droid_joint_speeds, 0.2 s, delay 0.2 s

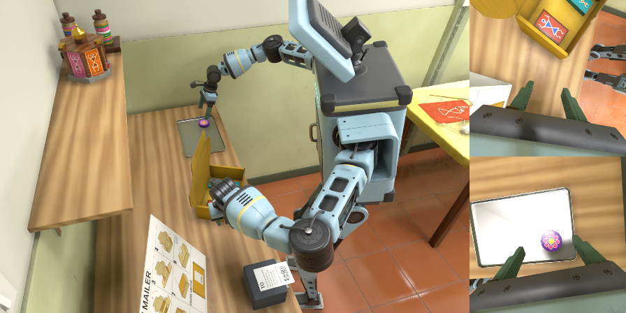R joints 94 48 -110 63 103 -49 -16, 595 -412 90, 27 14 -95, 45 -89 -1, 93. L joints 87 68 -92 114 91 -68 -28, 390 296 143, -1 -27 -96, -95 -31 9, 55. Torso joints 505. Base. Camera 297 1010 1095, 7 -74 -67, -100 -9 0

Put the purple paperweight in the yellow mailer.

[-0.15, -0.13, -0.12, -0.10, -0.25, 0.25, 0.89, 0.18, 0.00, 0.00, 0.00, 0.00, 0.00, 0.00, 0.00, 0.50, 0.000, 0.000, 0.000, 0.00]
